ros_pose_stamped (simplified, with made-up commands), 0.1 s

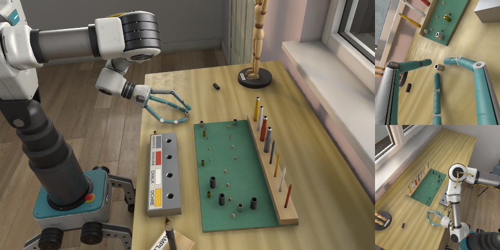R 543 -12 759, 87 -21 -44, -43 10 -90, 34, tips 0 -22 199, 22 11 199, -21 11 199. Base. Camera 499 -843 1411, 4 76 -65, 99 -12 -8
pose: {position: {x: 0.5429, y: -0.0123, z: 0.7587}, orientation: {x: -0.527, y: 0.667, z: -0.414, w: 0.326}}
gripper: {position: 0.0340}
thumb: {thumb_x: 0.0000, thumb_y: -0.0223, thumb_z: 0.1991}
index: {index_x: 0.0215, index_y: 0.0108, index_z: 0.1987}
middle: {middle_x: -0.0213, middle_y: 0.0107, middle_z: 0.1987}
base: {forward: 0.0000, left: 0.0000, turn_left: 0.000}

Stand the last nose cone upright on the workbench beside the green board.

pose: {position: {x: 0.5434, y: -0.0121, z: 0.7626}, orientation: {x: -0.528, y: 0.667, z: -0.413, w: 0.326}}
gripper: {position: 0.0404}
thumb: {thumb_x: 0.0000, thumb_y: -0.0217, thumb_z: 0.1986}
index: {index_x: 0.0249, index_y: 0.0160, index_z: 0.2005}
middle: {middle_x: -0.0241, middle_y: 0.0149, middle_z: 0.2005}
base: {forward: 0.0000, left: -0.0001, turn_left: 0.000}
